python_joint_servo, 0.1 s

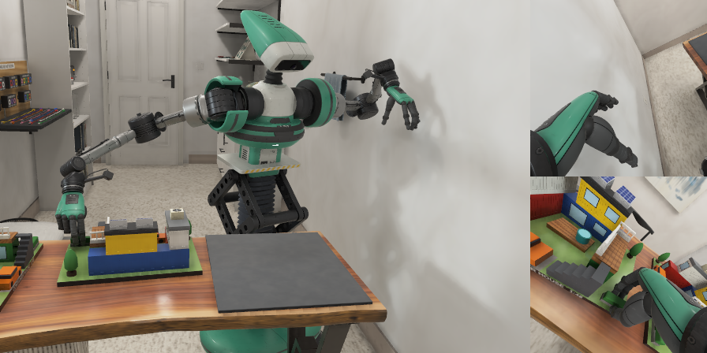R joints 121 142 -116 78 106 -49 -54, 117 -720 794, 5 2 -100, 95 -32 4, 16, tips 15 30 124, 24 61 126, 7 62 126, -10 43 56, -22 41 51. L joints -37 79 80 136 89 -90 36, 360 328 1126, 0 -1 -100, -100 1 0, 96, tips 15 12 123, 21 -106 124, 4 -106 125, -13 -107 122, -28 -104 102. Torso joints 251. Base. Camera 1434 -1003 1336, -79 56 -25, 57 82 5
right.servo_j([2.114, 2.477, -2.029, 1.368, 1.852, -0.861, -0.935])
right.gripper.move(0.016)
right.move_thumb(0.015, 0.030, 0.124)
right.move_index(0.024, 0.061, 0.126)
right.move_middle(0.007, 0.062, 0.126)
right.move_ring(-0.010, 0.043, 0.056)
right.move_little(-0.022, 0.041, 0.051)
left.servo_j([-0.653, 1.388, 1.400, 2.378, 1.545, -1.569, 0.621])
left.gripper.move(0.096)
left.move_thumb(0.015, 0.012, 0.123)
left.move_index(0.021, -0.106, 0.124)
left.move_middle(0.004, -0.106, 0.125)
left.move_ring(-0.013, -0.107, 0.122)
left.move_little(-0.028, -0.104, 0.102)
torso.move(0.251)
base.move(0.000, 0.000, 0.000)

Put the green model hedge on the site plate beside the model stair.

right.servo_j([2.090, 2.477, -2.002, 1.389, 1.853, -0.872, -0.915])
right.gripper.move(0.021)
right.move_thumb(0.015, 0.029, 0.124)
right.move_index(0.024, 0.064, 0.126)
right.move_middle(0.007, 0.064, 0.126)
right.move_ring(-0.010, 0.043, 0.057)
right.move_little(-0.022, 0.041, 0.052)
